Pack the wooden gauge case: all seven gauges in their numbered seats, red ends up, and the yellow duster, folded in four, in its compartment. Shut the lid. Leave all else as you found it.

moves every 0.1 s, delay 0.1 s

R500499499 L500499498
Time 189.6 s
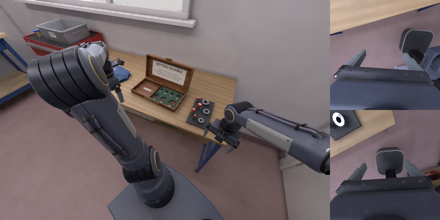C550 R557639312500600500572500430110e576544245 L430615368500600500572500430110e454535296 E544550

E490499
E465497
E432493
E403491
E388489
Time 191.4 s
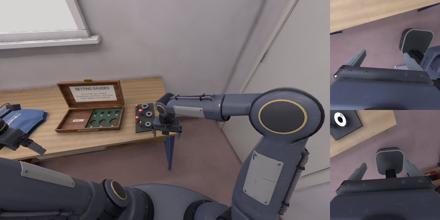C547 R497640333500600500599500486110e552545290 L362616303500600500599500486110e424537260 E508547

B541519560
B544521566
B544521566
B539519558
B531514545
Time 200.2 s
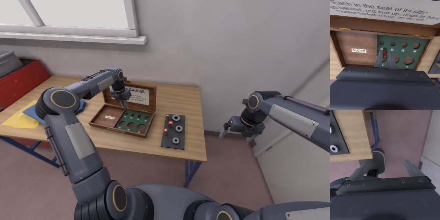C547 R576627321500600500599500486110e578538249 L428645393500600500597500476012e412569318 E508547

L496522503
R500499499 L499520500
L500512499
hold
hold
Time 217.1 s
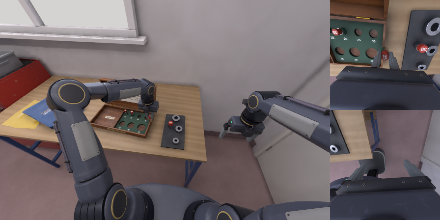C547 R575627321500600500599500486110e578538249 L470650374500600500597500476022e424561318 E508547

L460499529
L463501527
L469504522
L480509515
L490513507e495512507
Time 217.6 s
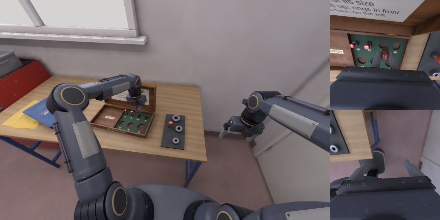C547 R575627321500600500599500486110e578538249 L451651388500600500597500476022e419567320 E508547

L498510501
hold
L500499499
hold
hold
L501503499
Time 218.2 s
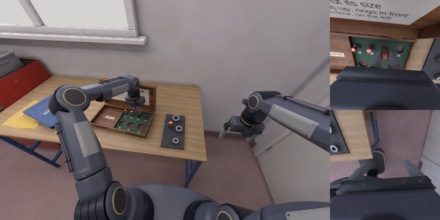C547 R575627321500600500599500486110e578538249 L450655389499600500597501476022e418570322 E508547

L501506499
L501507499
L500506499
L500506499
L500505499
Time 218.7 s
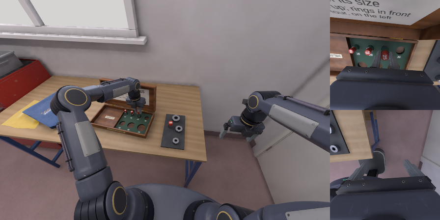C547 R575627321500600500599500486110e578538249 L450658389499600500597501476022e418571323 E508547

L500505499
L500505499
L500506500
L500504500
hold
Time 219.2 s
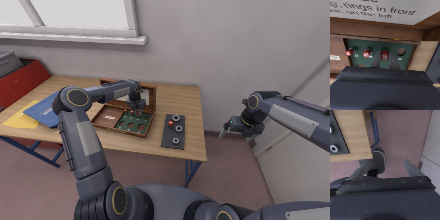C547 R575627321500600500599500486110e578538249 L450661389499600500597501476022e418573324 E508547

hold
hold
L500499500501500500510
L500499500501500500509
hold
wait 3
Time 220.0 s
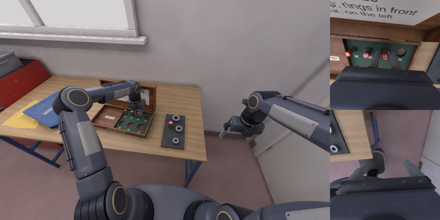C547 R575627321500600500599500486110e578538249 L450662389499600500597501476031e418573324 E508547

L500493498
L500481498
L508473496500500500515
L522473491
L535480485
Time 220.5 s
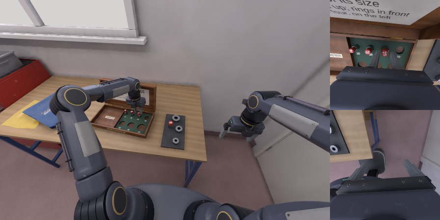C547 R575627321500600500599500486110e578538249 L452654388499600501597501476031e420568322 E508547

L545490481
L550497480e518496504
L552500479
L551500479
L551499479
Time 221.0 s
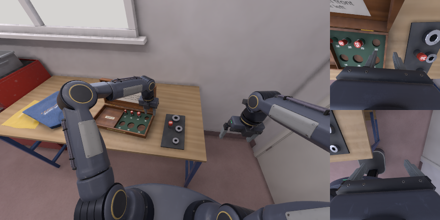C547 R575627321500600500599500486110e578538249 L474650380499600500597501476046e427565323 E508547

L550501479
L549504480
L541506483e523506508
L531508487
L518507492
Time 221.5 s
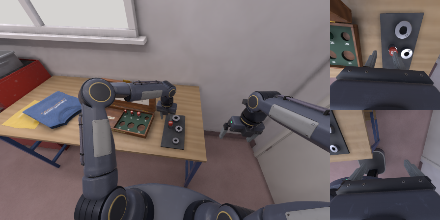C547 R575627321500600500599500486110e578538249 L501652369499600500597501476046e443566326 E508547

hold
hold
L499500499
hold
hold
L499506499
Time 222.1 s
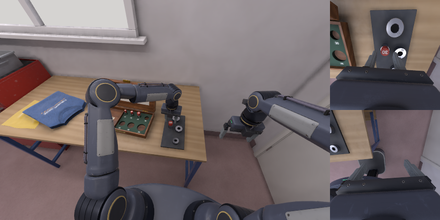C547 R575627321500600500599500486110e578538249 L505654368499600500597501476046e444566327 E508547

L499514499
L499517500
L500515500
L500509499
hold
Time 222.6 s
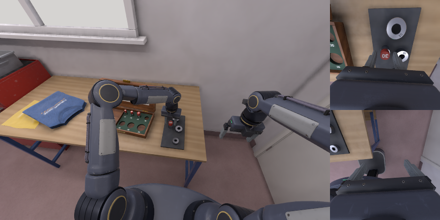C547 R575627321500600500599500486110e578538249 L504660368499600500597501476046e445569329 E508547

hold
L499498499500500500460
L499499499500500500460
L499499500500500499460
L499499500500500500462
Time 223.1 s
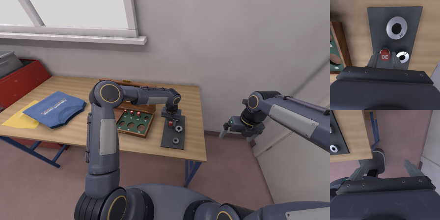C547 R575627321500600500599500486110e578538249 L505661368499600500597501476030e445569329 E508547

hold
L500499499
hold
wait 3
L500489499
L498479500
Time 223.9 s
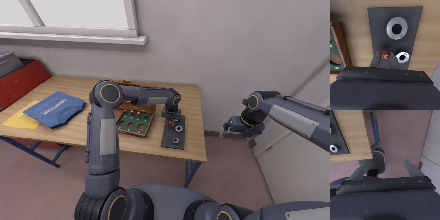C547 R575627321500600500599500486110e578538249 L504661368499600500597501476027e446569329 E508547

L490471504
L480471507
L467480513
L459492517e474500496
L454499519500500500500
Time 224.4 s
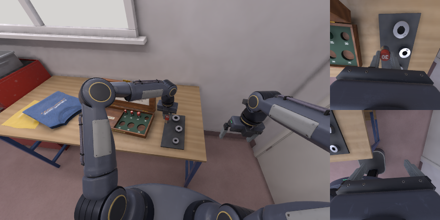C547 R575627321500600500599500486110e578538249 L497650371499600500597501475027e440564325 E508547

L455499518
L455498518
L456499518
L460502516
L466505514
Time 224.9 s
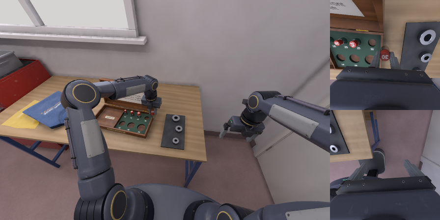C547 R575627321500600500599500486110e578538249 L474650381500600500597500475027e428565323 E508547

L478509509
L490513504
L498509500
hold
hold
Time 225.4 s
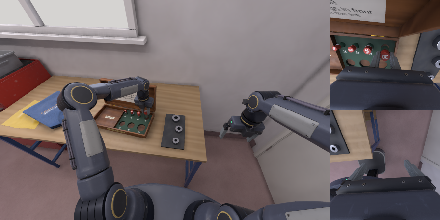C547 R575627321500600500599500486110e578538249 L464655385499600500597501475027e424568324 E508547

hold
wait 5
L500503499e497505502
L500507499
L500508499
L500506499
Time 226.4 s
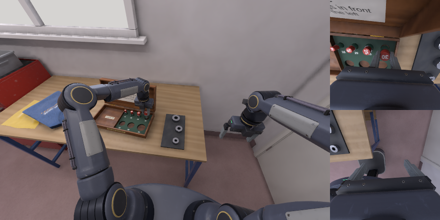C547 R575627321500600500599500486110e578538249 L464657385499600500597501476027e423569324 E508547

L500505499
L500505499
L500505499
L500505499
L500505500
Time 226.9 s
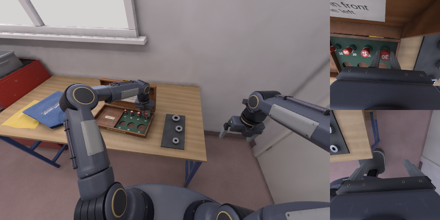C547 R575627321500600500599500486110e578538249 L464660385499600500597501475027e423571325 E508547

L500503500
hold
hold
hold
L500500499501500500510
L500500499501500500509
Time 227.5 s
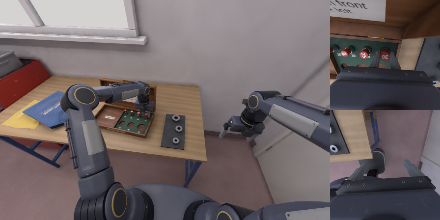C547 R575627321500600500599500486110e578538249 L464662385499600500597501476027e424572326 E508547

hold
hold
hold
L500499499
L500492499
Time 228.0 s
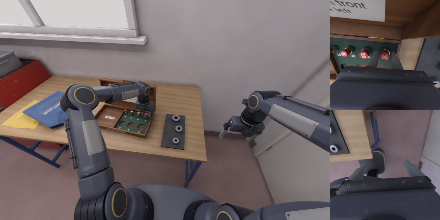C547 R575627321500600500599500486110e578538249 L464662385499600500597501475036e423571326 E508547

L500481499
L506474493500498499518
L517474483500494499500
L527481473500491500500
L535491466500488500500
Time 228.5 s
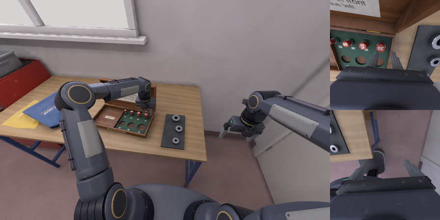C547 R575627321500600500599500486110e578538249 L468652381500600501598500481036e424566322 E508547

L538498462500487500500
L540500461500486500500e516489495
L540499460499486500500
L538499462499486500500
L539499462500486500500
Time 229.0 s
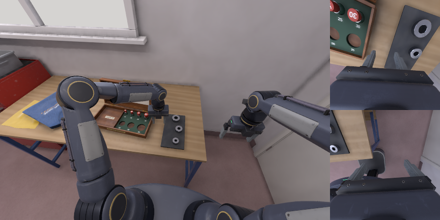C547 R575627321500600500599500486110e578538249 L489651361499600500600500505054e432559318 E508547

L538500462500487500500
L537505463500488499500
L534514467500491499500
L527520472500494500500
L518520481500497500500e517508509
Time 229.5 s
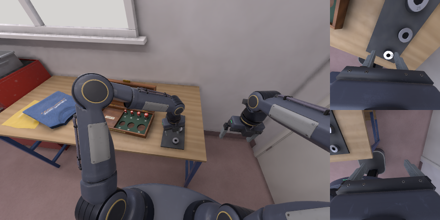C547 R575627322500600500599500486110e578538249 L508655343499600500597500525054e445555316 E508547

L509515490e509507508
L503507496
hold
hold
hold
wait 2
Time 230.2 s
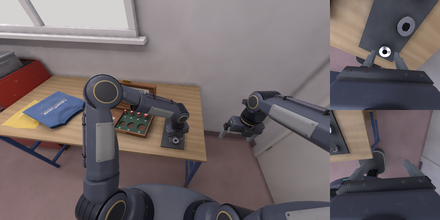C547 R575627322500600500599500486110e578538249 L511660340500600500596500527054e450557319 E508547

L499499500
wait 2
L499500499
hold
L499501499
L499506499
L499511499
L499513499
L499512499
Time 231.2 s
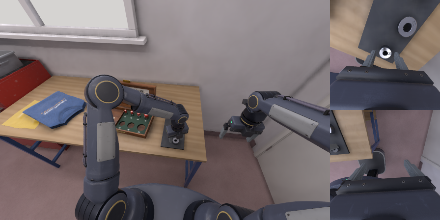C547 R575627322500600500599500486110e578538249 L511663340500600500596500527054e451558320 E508547

L500507499
hold
hold
L499499500500500500460
L499499500500500500460
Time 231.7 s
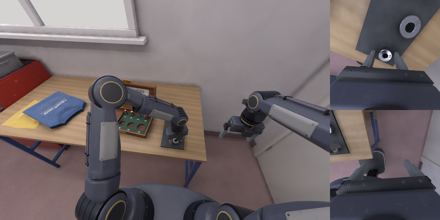C547 R575627322500600500599500486110e578538249 L511666340500600500596500527054e452559321 E508547

L499499499500500500460
hold
L499499499500500500460
L499500499500500500490
L499500499500500500490
L499500499500500500490
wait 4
L499488500
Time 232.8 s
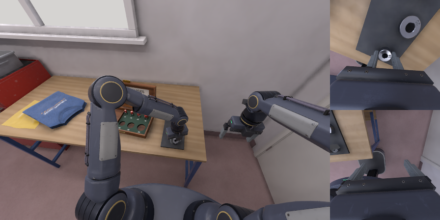C547 R575627322500600500599500486110e578538249 L511666340499600500596501527037e452559321 E508547

L497477500
L488470505500497499500
L475473509500493499500
L462483514500490500500
L454493517500489500500e470494489
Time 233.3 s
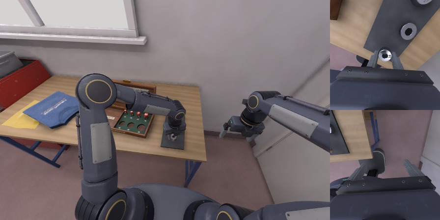C547 R575627322500600500599500486110e578538249 L506656342500600500595500532037e445554316 E508547

L451498518500488500500e470497491
L449499519500487500500e472497490
L450499518500487501500e476498490
L451499518501488501500
L451498519501488500500
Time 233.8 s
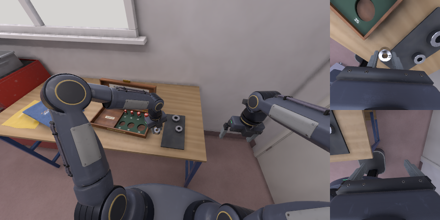C547 R575627322500600500599500486110e578538249 L481655351500600500586500552037e431552310 E508547

L451498518500487500500
L451499518500487500500
L450499518500487500500
L450499519500487500500
L451499518500488501500
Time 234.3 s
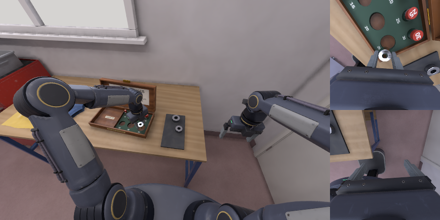C547 R575627322500600500599500486110e578538249 L455654362500600500572500570037e421552306 E508547

L451499518501488501500
L451499518501487500500e485509502
L456500517500488500500
L462503514500490500500
L475509509500494500500
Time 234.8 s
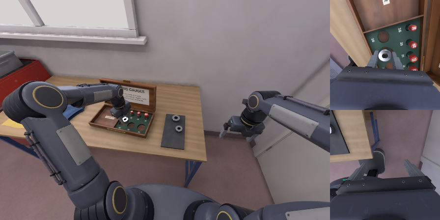C547 R576627322500600500599500486110e578538249 L430655371500600500554500584037e415556306 E508547

L487514504
L497510501
L500502499501500501500
hold
L500498499
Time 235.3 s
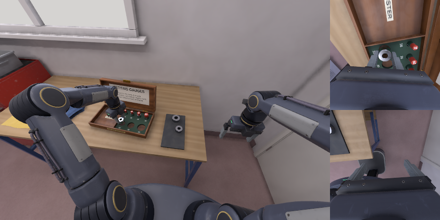C547 R576627321500600500599500486110e578538249 L423659374500600500549500587037e413559309 E508547

L500500500
L500503499
L500507498
L500508498
L500507499
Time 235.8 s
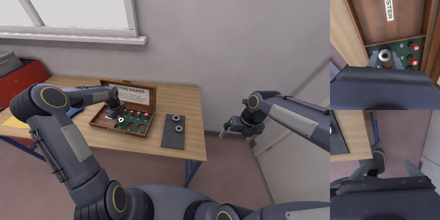C547 R575627322500600500599500486110e578538249 L423661374499600500549500587037e413559309 E508547

L500505499
L500505499
L500505499
L500505500
L500504500
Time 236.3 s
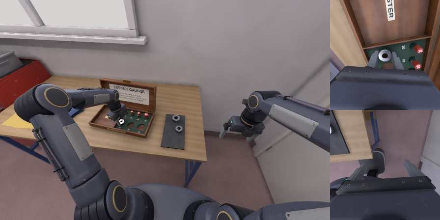C547 R575627321500600500599500486110e578538249 L423665374499600500549500587037e413561311 E508547

L500503499
hold
hold
L500500499500500500510
L500500499500500500507
hold
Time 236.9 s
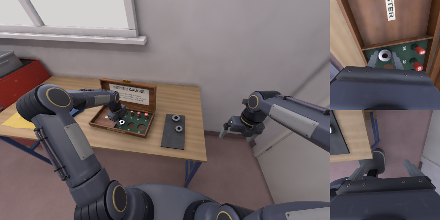C547 R575627322500600500599500486110e578538249 L423667374499600500549500587037e413561312 E508547

hold
L501497499
L501487499
L502475499500500500517
L506464499500501500500
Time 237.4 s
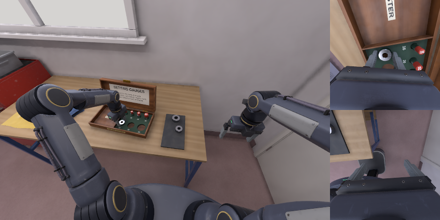C547 R576627321500600500599500486110e578538249 L423665374499600500549500587044e413561311 E508547

L515460497500503500500
L531472495500508500500e507489492
L546489492500512500500e509495500
L554499492500514500500
L556500492500514500500
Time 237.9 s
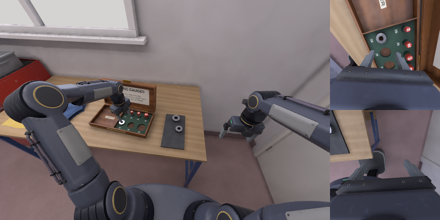C547 R575627322500600500599500486110e578538249 L435651373500600501558500582061e416555306 E508547

L555499491500514500500
L553500491500514500500
L554500491500514500500
L554500492500513500500
L554499492500513499500e520506515
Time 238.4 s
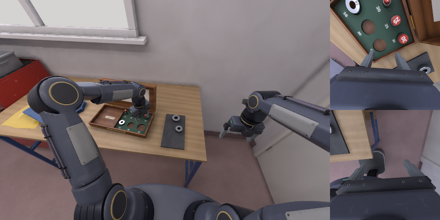C547 R575627322500600500599500486110e578538249 L464651368499600500577500564061e426554311 E508547

L554499492500514499500e521508516
L554499492500514500500
L554499492500514500500
L555500491500514500500
L553501492500513500500
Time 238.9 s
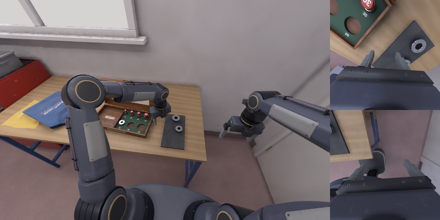C547 R575627321500600500599500486110e578538249 L492651364499600500590501543061e439558319 E508547

L548509492500511500500
L543517493500508499500e529518515
L530521495500504499500
L518518497
L508511498
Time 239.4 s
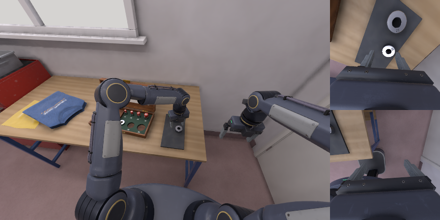C547 R575627321500600500599500486110e578538249 L515657361499600500596501527061e454565325 E508547

hold
hold
hold
L499505500
L499511501
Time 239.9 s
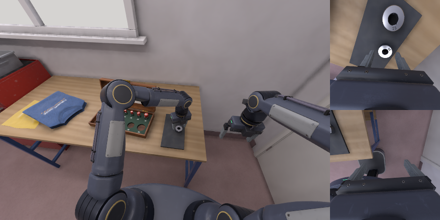C547 R575627321500600500599500486110e578538249 L518660361500600500596500527061e457566326 E508547

L498513500
L499511500
L499507499
hold
hold
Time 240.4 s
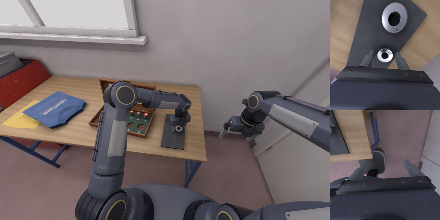C547 R575627321500600500599500486110e578538249 L517666361500600500596500527061e458569328 E508547

L499499500500500500460
L499499500500500500460
L499499499500500500460
hold
hold
L500500499501500500460
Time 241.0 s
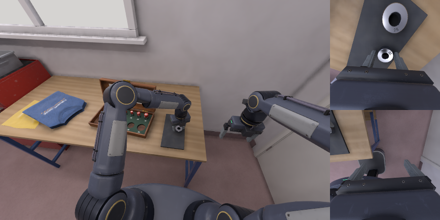C547 R575627321500600500599500486110e578538249 L517666361500600500596500527046e458569328 E508547

L500500499501500500490
L500500499500500500490
L500500499500500500490
hold
hold
